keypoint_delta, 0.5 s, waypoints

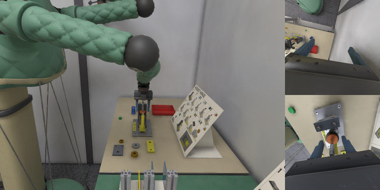R 17 472 1071, 0 100 0, 100 0 3, 58. L -315 -39 1563, 0 100 0, -2 0 100, 110. Base. Camera 602, 1 33 94, 100 -3 0

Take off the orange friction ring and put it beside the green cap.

R499507501502501501502500500 L500500500500500501500500501 B500500500
